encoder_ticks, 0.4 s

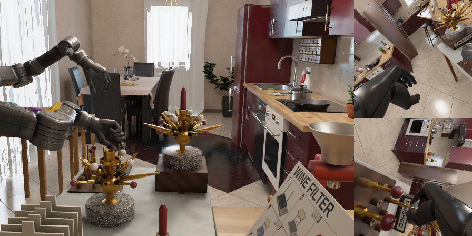R joints 70 1 -88 86 7 -96 26, 537 34 1008, 48 -67 -57, 81 58 0, 10, tips 15 29 124, 15 64 125, 6 44 74, -10 40 66, -21 39 60. L joints 76 68 -51 108 74 -79 26, 490 334 1183, 9 -2 -100, -98 18 -9, 26, tips 15 -26 125, 21 -67 125, 4 -67 125, -12 -67 122, -28 -70 109. Torso joints 371. Base. Camera 397 -1275 1391, 26 94 -20, 96 -26 2
2846,2056,1044,3030,2131,954,2344,10,15,29,124,15,64,125,6,44,74,-10,40,66,-21,39,60,2918,2818,1471,3272,2889,1150,2341,26,15,-26,125,21,-67,125,4,-67,125,-12,-67,122,-28,-70,109,371,0,0,2048

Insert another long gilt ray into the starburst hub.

2829,2054,1034,3016,2117,968,2354,9,15,29,124,15,64,125,6,44,74,-10,40,66,-21,39,59,2918,2819,1471,3271,2889,1151,2341,25,15,-27,125,21,-67,125,3,-67,125,-12,-67,122,-28,-70,109,371,0,0,2048
